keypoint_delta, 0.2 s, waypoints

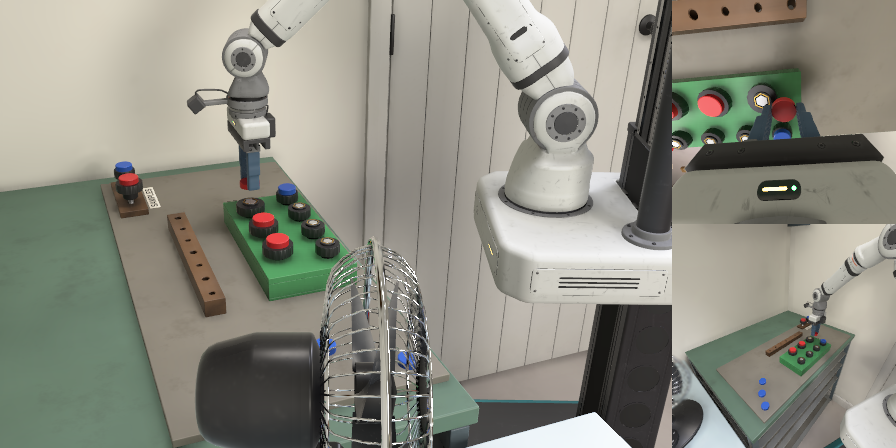R -148 552 1280, -1 100 0, -36 -1 93, 35. Camera 658, 0 45 89, 100 -1 0

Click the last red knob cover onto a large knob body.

R502502473496499510505499487
